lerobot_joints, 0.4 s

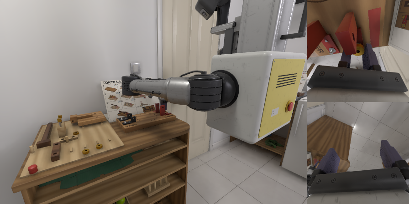R joints 118 75 -94 119 -72 107 -78, 389 -384 268, 0 0 -100, -82 -57 0, 94. L joints 89 19 -95 89 89 -85 -43, 544 36 64, 0 0 -100, 92 -39 0, 27. Torso joints 272. Base. Camera -252 589 367, 83 -49 -26, -51 -86 -2
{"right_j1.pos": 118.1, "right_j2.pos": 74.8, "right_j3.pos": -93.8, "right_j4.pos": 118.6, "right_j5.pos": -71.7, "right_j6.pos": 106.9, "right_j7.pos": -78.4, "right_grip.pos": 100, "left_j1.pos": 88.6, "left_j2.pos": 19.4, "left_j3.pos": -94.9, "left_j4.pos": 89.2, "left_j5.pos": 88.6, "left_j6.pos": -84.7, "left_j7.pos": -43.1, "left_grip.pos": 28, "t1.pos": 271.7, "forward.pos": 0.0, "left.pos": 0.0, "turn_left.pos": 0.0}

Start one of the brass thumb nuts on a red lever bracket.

{"right_j1.pos": 118.3, "right_j2.pos": 74.7, "right_j3.pos": -93.7, "right_j4.pos": 118.5, "right_j5.pos": -71.5, "right_j6.pos": 107.1, "right_j7.pos": -78.4, "right_grip.pos": 100, "left_j1.pos": 89.0, "left_j2.pos": 19.5, "left_j3.pos": -95.3, "left_j4.pos": 89.3, "left_j5.pos": 89.0, "left_j6.pos": -84.3, "left_j7.pos": -93.0, "left_grip.pos": 0, "t1.pos": 269.7, "forward.pos": 0.0, "left.pos": 0.0, "turn_left.pos": 0.0}
